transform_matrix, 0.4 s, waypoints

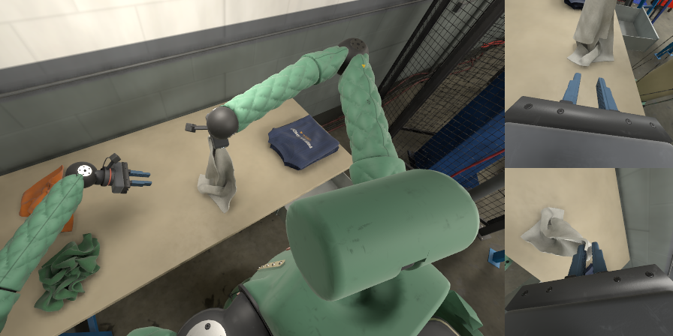R 628 -47 1198, 54 -12 -83, 81 -20 56, 13. L 697 217 1025, -17 -81 -57, -98 21 -2, 30. Base. Camera 113 201 1828, 43 -38 -82, -56 -83 9
right matrix: 0.230 0.808 0.543 0.628 0.973 -0.198 -0.119 -0.047 0.011 0.555 -0.831 1.198; gripper: 0.013
left matrix: -0.136 -0.977 -0.165 0.697 -0.553 0.213 -0.805 0.217 0.822 -0.018 -0.569 1.025; gripper: 0.030
base: 0.000 0.000 0.000

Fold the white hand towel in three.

right matrix: 0.181 0.770 0.612 0.599 0.983 -0.140 -0.115 -0.035 -0.002 0.623 -0.782 1.271; gripper: 0.006
left matrix: -0.136 -0.977 -0.165 0.698 -0.553 0.213 -0.805 0.218 0.822 -0.018 -0.569 1.025
